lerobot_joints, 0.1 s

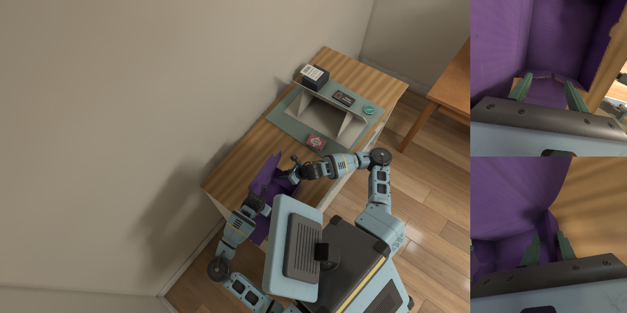R joints 100 61 -68 125 56 -65 60, 549 -221 60, 61 28 -74, 17 -96 -21, 34. L joints 122 15 -81 94 89 -90 -1, 501 -13 77, 5 -15 -99, -98 -18 -2, 63. Torso joints 321. Base. Camera 122 207 1562, 41 -20 -89, -68 -72 -16
{"right_j1.pos": 100.4, "right_j2.pos": 61.4, "right_j3.pos": -67.6, "right_j4.pos": 125.3, "right_j5.pos": 56.4, "right_j6.pos": -64.9, "right_j7.pos": 59.8, "right_grip.pos": 31, "left_j1.pos": 122.3, "left_j2.pos": 15.3, "left_j3.pos": -81.5, "left_j4.pos": 94.4, "left_j5.pos": 89.3, "left_j6.pos": -89.6, "left_j7.pos": -0.7, "left_grip.pos": 57, "t1.pos": 321.1, "forward.pos": 0.0, "left.pos": 0.0, "turn_left.pos": 0.0}

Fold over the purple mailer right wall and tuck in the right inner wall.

{"right_j1.pos": 101.9, "right_j2.pos": 58.6, "right_j3.pos": -71.4, "right_j4.pos": 125.6, "right_j5.pos": 50.6, "right_j6.pos": -70.7, "right_j7.pos": 59.2, "right_grip.pos": 28, "left_j1.pos": 121.5, "left_j2.pos": 15.1, "left_j3.pos": -82.2, "left_j4.pos": 93.5, "left_j5.pos": 89.2, "left_j6.pos": -89.5, "left_j7.pos": -1.2, "left_grip.pos": 59, "t1.pos": 319.1, "forward.pos": 0.0, "left.pos": 0.1, "turn_left.pos": 0.0}
